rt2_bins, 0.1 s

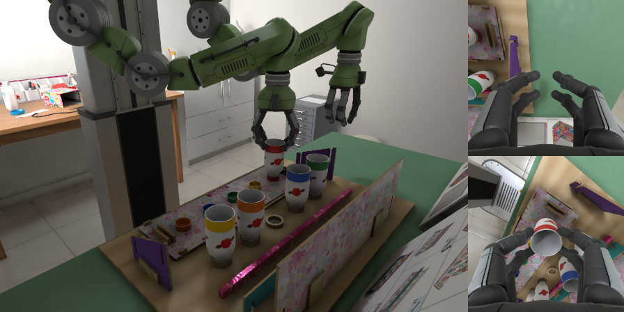R 388 139 963, 0 1 -100, 84 54 1, 36, tips 19 -26 146, 18 26 146, -18 27 146, -18 -26 147. L 466 340 999, 0 0 -100, 0 100 0, 19, tips 18 18 146, 18 -17 146, -18 -18 146, -18 17 146. Base. Camera 841 -478 1257, -64 66 -40, 72 70 -1

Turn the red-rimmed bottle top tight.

0 129 129 128 129 128 110 177 128 127 128 128 128 128 128 128 128 128 127 129 128 128 128 128 128 128 216 128 128 128 128 128 128 128 128 128 128 128 128 128 128 128
